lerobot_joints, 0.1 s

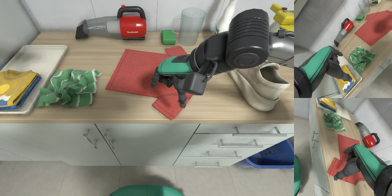R joints 80 57 -70 136 69 -68 31, 379 -57 986, 0 0 -100, 67 74 0, 61, tips 15 -5 125, 15 99 126, 6 43 74, -10 40 66, -21 39 60. L joints 77 100 -39 123 102 -76 9, 396 351 1148, 3 3 -100, -95 31 -2, 58, tips 15 3 125, 15 -95 127, 6 -43 74, -10 -40 66, -21 -40 60. Torso joints 248. Base. Head 0 46. Camera 131 0 1293, 60 0 -80, 0 -100 0
{"right_j1.pos": 79.9, "right_j2.pos": 57.4, "right_j3.pos": -70.0, "right_j4.pos": 136.4, "right_j5.pos": 69.2, "right_j6.pos": -68.3, "right_j7.pos": 31.0, "right_grip.pos": 64, "right_thumb_x.pos": 15.2, "right_thumb_y.pos": -4.7, "right_thumb_z.pos": 125.2, "right_index_x.pos": 15.1, "right_index_y.pos": 99.1, "right_index_z.pos": 125.8, "right_middle_x.pos": 5.9, "right_middle_y.pos": 43.5, "right_middle_z.pos": 74.3, "right_ring_x.pos": -10.1, "right_ring_y.pos": 40.0, "right_ring_z.pos": 66.2, "right_little_x.pos": -21.3, "right_little_y.pos": 39.3, "right_little_z.pos": 59.6, "left_j1.pos": 76.6, "left_j2.pos": 99.8, "left_j3.pos": -38.8, "left_j4.pos": 122.8, "left_j5.pos": 102.5, "left_j6.pos": -76.3, "left_j7.pos": 9.4, "left_grip.pos": 60, "left_thumb_x.pos": 15.2, "left_thumb_y.pos": 3.4, "left_thumb_z.pos": 125.4, "left_index_x.pos": 15.4, "left_index_y.pos": -95.0, "left_index_z.pos": 126.9, "left_middle_x.pos": 6.0, "left_middle_y.pos": -43.4, "left_middle_z.pos": 73.8, "left_ring_x.pos": -10.1, "left_ring_y.pos": -39.9, "left_ring_z.pos": 65.6, "left_little_x.pos": -21.4, "left_little_y.pos": -39.6, "left_little_z.pos": 59.6, "t1.pos": 248.4, "forward.pos": 0.0, "left.pos": 0.0, "turn_left.pos": 0.0, "pan.pos": 0.1, "tilt.pos": 45.9}

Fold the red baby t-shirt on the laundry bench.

{"right_j1.pos": 79.5, "right_j2.pos": 57.5, "right_j3.pos": -70.3, "right_j4.pos": 136.4, "right_j5.pos": 68.6, "right_j6.pos": -68.0, "right_j7.pos": 31.0, "right_grip.pos": 53, "right_thumb_x.pos": 15.2, "right_thumb_y.pos": 4.5, "right_thumb_z.pos": 126.6, "right_index_x.pos": 15.0, "right_index_y.pos": 87.6, "right_index_z.pos": 127.3, "right_middle_x.pos": 5.9, "right_middle_y.pos": 43.5, "right_middle_z.pos": 72.4, "right_ring_x.pos": -10.0, "right_ring_y.pos": 40.0, "right_ring_z.pos": 64.8, "right_little_x.pos": -21.3, "right_little_y.pos": 39.3, "right_little_z.pos": 58.2, "left_j1.pos": 75.2, "left_j2.pos": 94.5, "left_j3.pos": -38.6, "left_j4.pos": 123.0, "left_j5.pos": 100.9, "left_j6.pos": -75.8, "left_j7.pos": 7.3, "left_grip.pos": 58, "left_thumb_x.pos": 15.2, "left_thumb_y.pos": 2.5, "left_thumb_z.pos": 124.5, "left_index_x.pos": 15.4, "left_index_y.pos": -96.9, "left_index_z.pos": 125.6, "left_middle_x.pos": 6.0, "left_middle_y.pos": -43.4, "left_middle_z.pos": 74.6, "left_ring_x.pos": -10.1, "left_ring_y.pos": -40.0, "left_ring_z.pos": 66.5, "left_little_x.pos": -21.0, "left_little_y.pos": -39.1, "left_little_z.pos": 59.3, "t1.pos": 248.4, "forward.pos": 0.0, "left.pos": 0.0, "turn_left.pos": 0.0, "pan.pos": 0.1, "tilt.pos": 45.9}
